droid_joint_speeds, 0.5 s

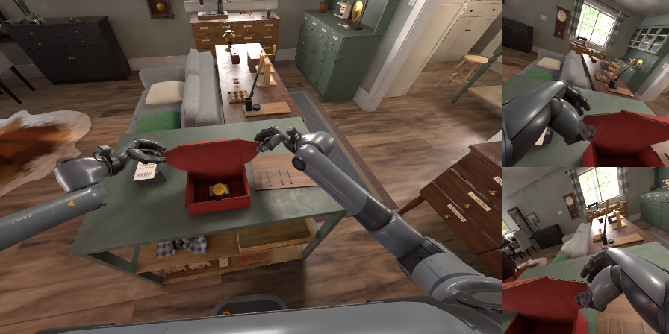R joints 18 38 -28 110 44 -40 66, 619 -69 189, 9 82 -57, 99 -11 1, 30, tips 17 23 124, 26 70 124, 6 70 125, -15 70 121. L joints 13 86 -43 111 20 1 122, 583 271 196, 24 -79 -56, -96 -29 0, 30, tips 17 -24 124, 26 -70 125, 6 -70 124, -15 -70 121. Torso joints 699. Base. Head -4 50. Camera 127 -5 649, 64 -4 -77, -7 -100 0

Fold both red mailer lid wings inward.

[0.02, -0.03, -0.04, -0.03, -0.05, 0.02, 0.03, 0.69, 0.000, 0.000, 0.000, 0.000, 0.000, 0.000, 0.000, 0.000, 0.000, 0.000, 0.000, 0.000, 0.04, -0.08, -0.04, -0.02, -0.02, -0.05, -0.02, 0.69, 0.000, 0.000, 0.000, 0.000, 0.000, 0.000, 0.000, 0.000, 0.000, 0.000, 0.000, 0.000, 0.001, 0.000, 0.000, 0.000, 0.00, 0.00]
